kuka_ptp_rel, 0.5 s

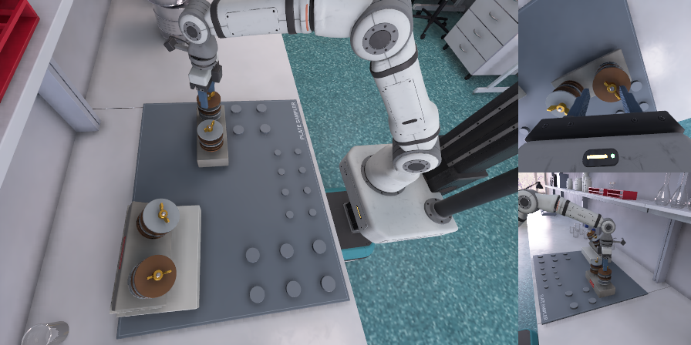R joints 22 38 71 0 71 -2, 649 -244 168, 0 -1 -100, -34 -94 1, 55. Torso joints 472. Base. Camera 618 296 710, -15 -44 -89, -99 13 10

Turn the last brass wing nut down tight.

PTP_REL {A1 0.84, A2 1.28, A3 -0.89, A4 -0.02, A5 -0.67, A6 -2.17}
